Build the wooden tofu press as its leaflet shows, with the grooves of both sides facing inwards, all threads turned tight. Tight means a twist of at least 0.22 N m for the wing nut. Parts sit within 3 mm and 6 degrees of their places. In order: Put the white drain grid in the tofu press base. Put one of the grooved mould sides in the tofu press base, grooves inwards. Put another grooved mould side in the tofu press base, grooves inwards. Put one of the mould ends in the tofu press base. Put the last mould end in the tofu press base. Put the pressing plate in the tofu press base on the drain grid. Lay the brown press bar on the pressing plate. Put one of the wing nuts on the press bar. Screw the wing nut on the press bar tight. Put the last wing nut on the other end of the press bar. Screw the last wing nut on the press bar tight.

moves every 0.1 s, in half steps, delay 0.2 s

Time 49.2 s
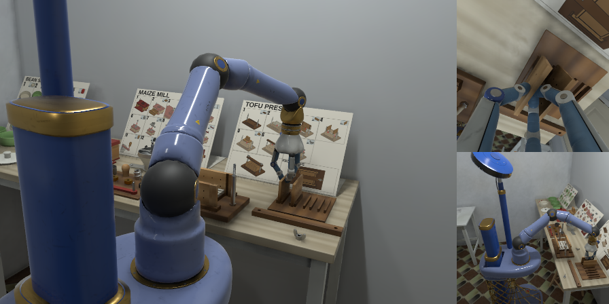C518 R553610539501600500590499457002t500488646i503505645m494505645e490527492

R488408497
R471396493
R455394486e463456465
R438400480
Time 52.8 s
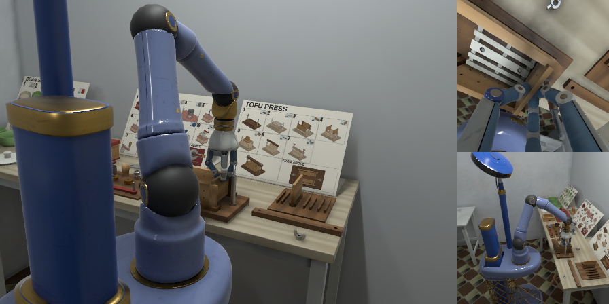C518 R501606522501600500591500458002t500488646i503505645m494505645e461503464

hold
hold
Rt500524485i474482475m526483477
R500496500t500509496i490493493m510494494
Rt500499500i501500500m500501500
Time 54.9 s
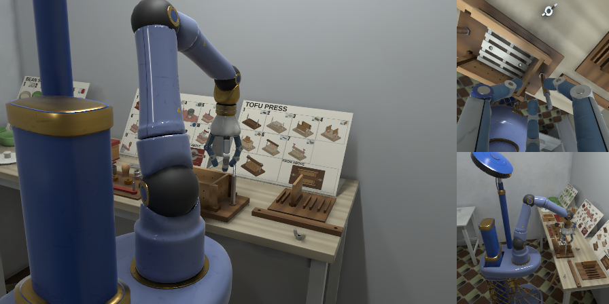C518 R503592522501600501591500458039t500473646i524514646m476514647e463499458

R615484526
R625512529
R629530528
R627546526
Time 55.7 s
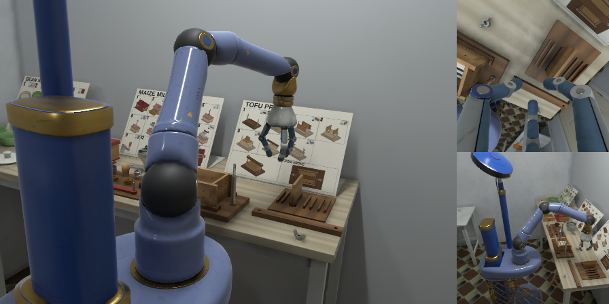C518 R550591532500600499591499458039t500473646i524514646m476514647e488519485

R541544508
R516524505
R504508502502500500500
hold
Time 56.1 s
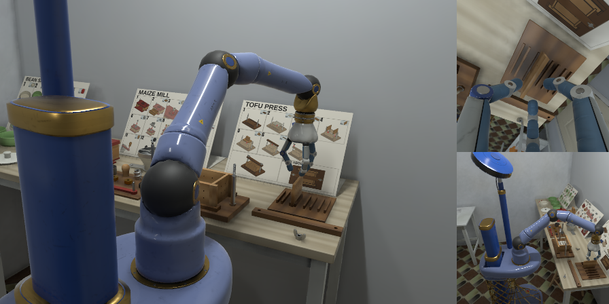C518 R562601535501600499590499457039t500473646i524514646m476514647e496526489

hold
R500518498t500502500i497498500m503498500
R502536498t500504500i496498500m505497500
R502542498i496498500
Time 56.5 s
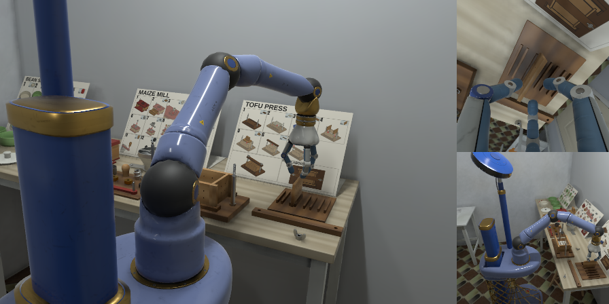C518 R563603535501600500590499457039t500473646i524514646m476514647e497526489

R500534500t500504500i496498500m505497500
R500520498t500504500i496497500m504498500
Rt500504500i496498500
R500500500t500502499i496498498m505497498
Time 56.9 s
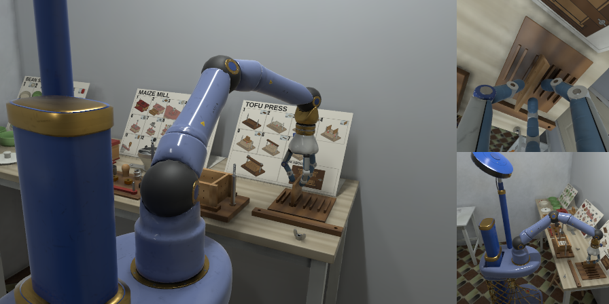C518 R563610535501600500590499457029t500477646i520512647m481511647e497528490

Rt500511495i485491492m516491491e494504505
Rt500501500i497498499m503498499
Rt500508497i490494495m509495495
Rt500514493i487492491m513491491
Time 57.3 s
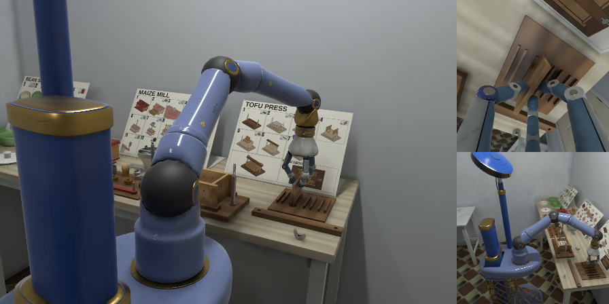C518 R563611535501600500590499457009t500484644i510506643m492505643e496529491

Rt500524485i476485480m524484479
R500496500t500526482i475484477m525483476
R500478500t500527483i474483476m527483475
R498456500500496500500t500526483
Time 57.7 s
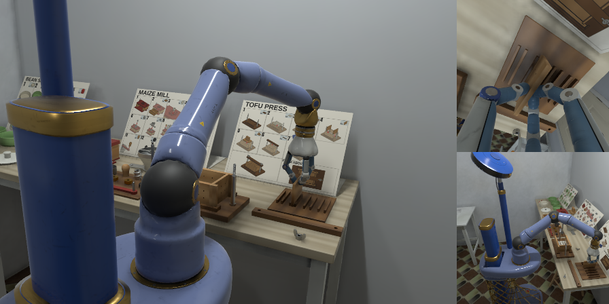C518 R563611535501600500590499457003t500486644i506505641m495505642e496529491

R484440499500484500500
R466432501500468500500m527483474
R442436501500446500500
R426444501500430500500
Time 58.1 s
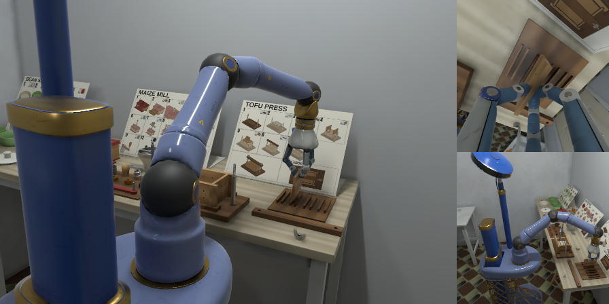C518 R561602535501600500593499464002t500487643i505505641m495505642e494523488

R418454502498422500500
R416462502498420500500
R414470504498420502500
R414474504498420502500e465468465
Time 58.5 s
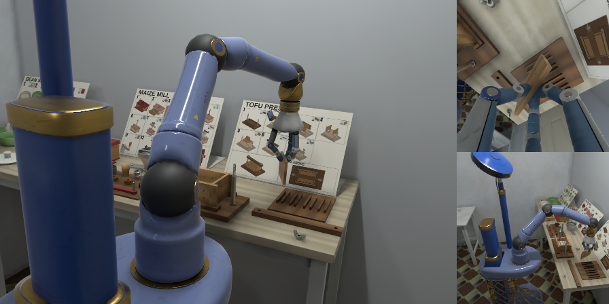C518 R546591535502600501599498514002t500487643i505505641m495505642e485513479

R414478502498420502500
R416480502498420500500
R416480502500420500500
R416482504500420502500
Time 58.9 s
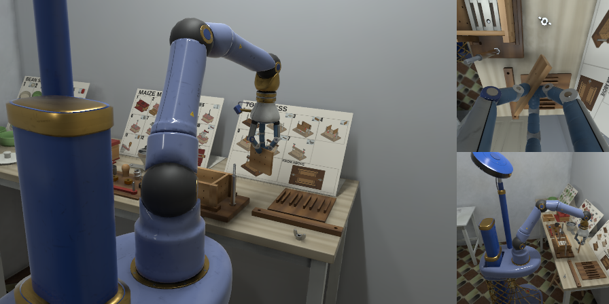C518 R528586536501600501575498566002t500487643i505505641m495505642e478506471

R416486502498420502500
R418490502498420500500
R416490502498420500500
R416492502498420500500
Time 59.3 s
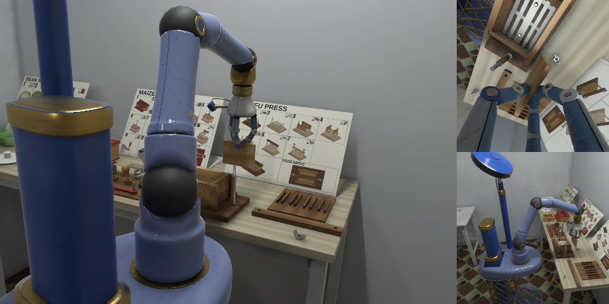C518 R510582536501600501525499597002t500487643i505505641m495505642e475501464

R418494502500420502500
R418496502500420502500
R416498502500422500500
R416502504498422500500e480500496
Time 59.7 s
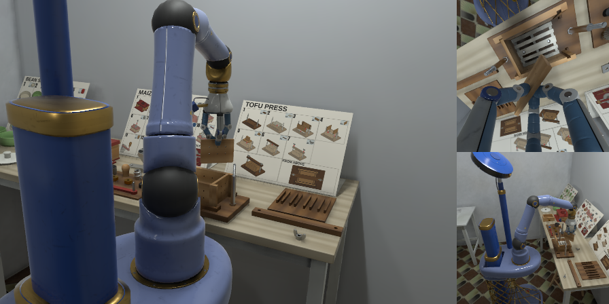C518 R493581537501600502468499595002t500487643i505505641m495505642e472499459

R422508503498426500500
R430514502500432500500
R448520501500448502500
R466522499500468502500
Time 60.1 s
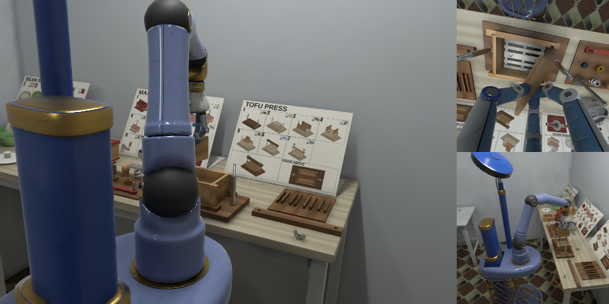C518 R476582538502600501422501563002t500487643i505505641m495505642e469499459

R484514499500484502500
hold
R500500500500500500500
R502500500
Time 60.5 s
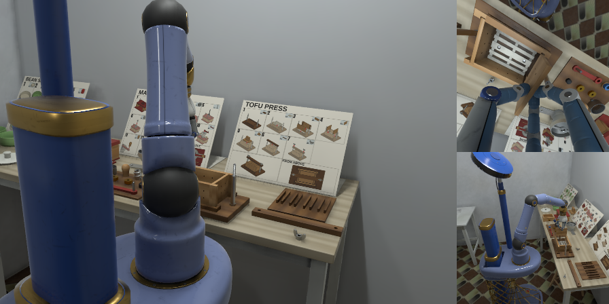C518 R469586538501600502411500545002t500487643i505505641m495505642e468500459

hold
R502506500500502504500
R502512500501504508500
R502512500
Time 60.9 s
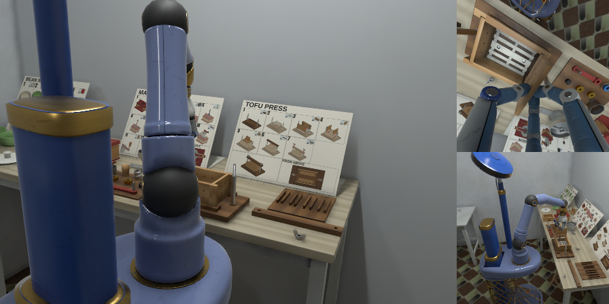C518 R469586538501600502411500545002t500487643i505505641m495505642e468500460

R500510500
R500510498
R500512500
R502518500
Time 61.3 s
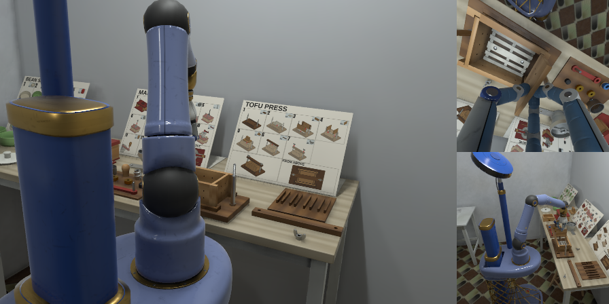C518 R469588538498600502412497547002t500487643i505505641m495505642e469500460

R500526500
R500534500
R500540500
R502544500
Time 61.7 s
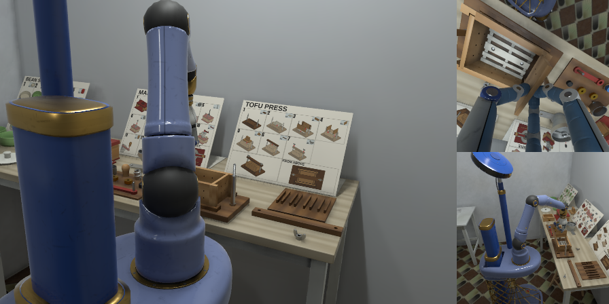C518 R469593538498600502412497547002t500487643i505505641m495505642e469501462

R500544500
R500540500
R500534498
R500526500
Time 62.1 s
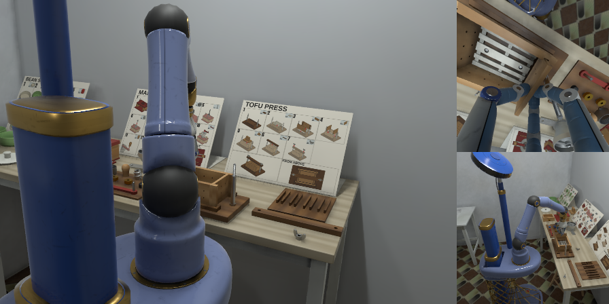C518 R469602538497600502412497547002t500487643i505505641m495505642e468503466

R502518500
R502510500
hold
hold
